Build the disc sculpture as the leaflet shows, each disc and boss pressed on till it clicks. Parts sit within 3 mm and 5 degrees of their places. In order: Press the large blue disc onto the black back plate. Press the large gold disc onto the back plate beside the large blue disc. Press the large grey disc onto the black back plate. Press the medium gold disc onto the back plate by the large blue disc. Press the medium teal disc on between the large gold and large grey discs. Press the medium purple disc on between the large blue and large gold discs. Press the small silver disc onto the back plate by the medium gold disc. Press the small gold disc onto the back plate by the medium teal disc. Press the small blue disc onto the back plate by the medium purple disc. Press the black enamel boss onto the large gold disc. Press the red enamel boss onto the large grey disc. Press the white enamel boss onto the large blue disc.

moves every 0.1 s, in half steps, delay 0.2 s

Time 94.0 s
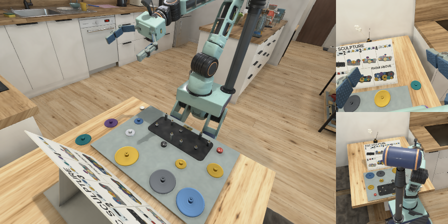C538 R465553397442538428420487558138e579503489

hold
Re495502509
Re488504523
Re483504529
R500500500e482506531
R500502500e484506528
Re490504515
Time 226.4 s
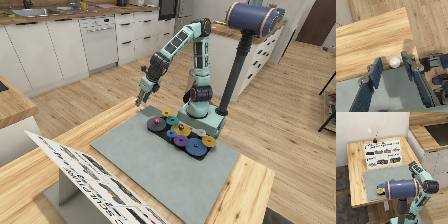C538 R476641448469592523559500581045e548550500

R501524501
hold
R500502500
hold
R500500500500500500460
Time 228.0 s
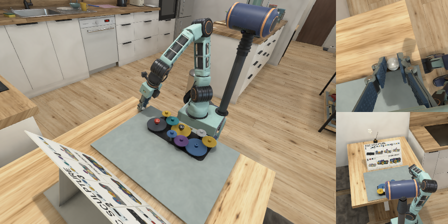C538 R476644449468592523559500581027e548550500

R500426500e501506516
R500446500e500502506
R500472500
hold
hold
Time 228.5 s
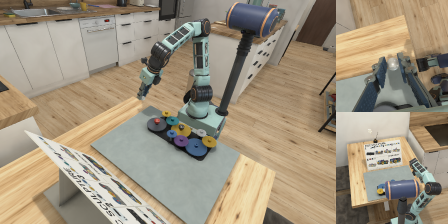C538 R476626449468592523559501581027e547551505

hold
R509492492
R519484479500498500500
R538486459500488500500
R556494440500476500500
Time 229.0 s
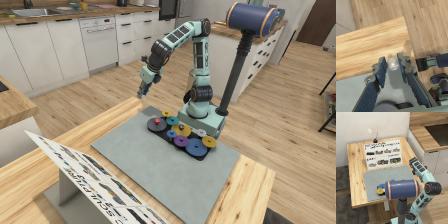C538 R477625447468592523559501581027e548551504

R560498435500468500500e489504506
R556498440500464497500e482506510
R551500447500462497500e482508510
R546500449499462499500
R543500452499462499500
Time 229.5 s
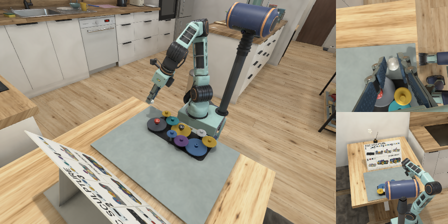C538 R491623432463592514536500593027e545552505

R540500455499464499500
R540500458500464500500
R538500459500462500500
R537500458499462499500e476508504
R538500459499464499500e475506503
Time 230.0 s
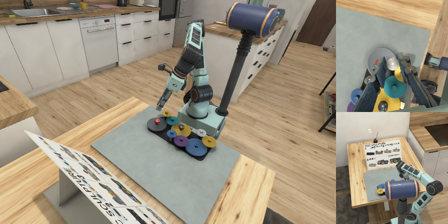C538 R503623420460592501501500600027e542553506

R537500461499464499500e479504498
R537500458500462500500e482504496
R537500458500462500500
R540498458499462499500
R540498458499464499500
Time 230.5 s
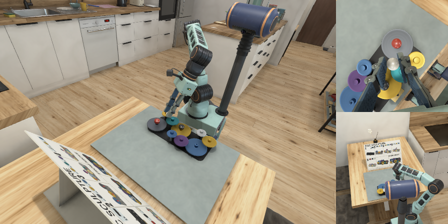C538 R514623408463592487466499594027e536554505

R540500458499464499500
R543500455500462500500
R543500452497462500500e482500479
R547500448497462500500e483498474
R551502447499462499500e493494467
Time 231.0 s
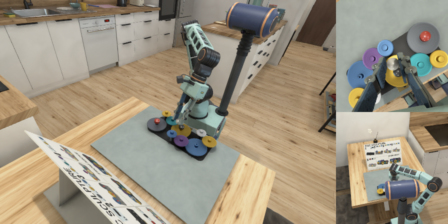C538 R525623396470592475435499576027e533554500

R558504440500466500500e506488458
R558506437499470501500
R548510449499480499500
R530512468
R513510485
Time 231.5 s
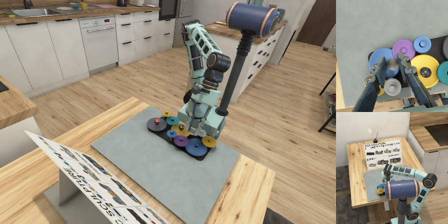C538 R540625380479592467415499552027e536550488

hold
hold
hold
R500514503
R500528503
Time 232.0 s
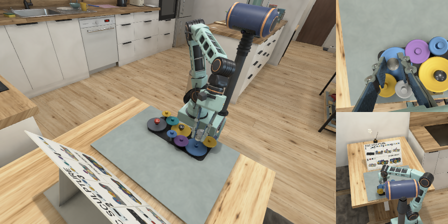C538 R543626377481592466414501551027e538550486

R500532503
R500532503
R500526500499500501500
R500522500
R500518500
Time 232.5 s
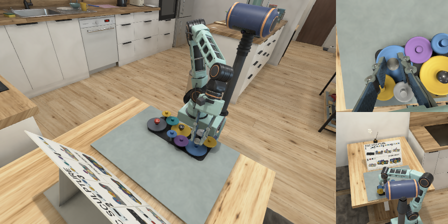C538 R543634378481592466414500551027e539549486

R497520500
R497512500
hold
hold
R497504500
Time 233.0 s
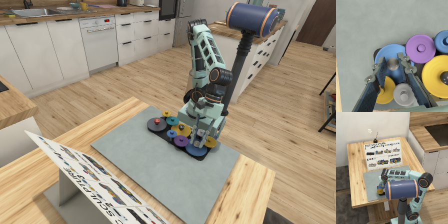C538 R543636378480592466414500551027e540549485

R497500500
R497498500
hold
hold
R497498500500500500514
R497498500500500500512
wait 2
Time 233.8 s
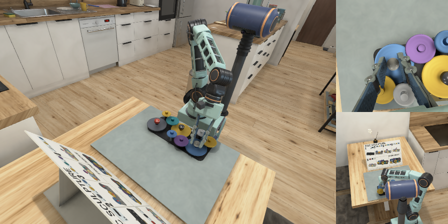C538 R543636378480592466414500551029e540549485

hold
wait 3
R500484500
R500466500500500500521
R499442501e482506510
R494422506e477508511
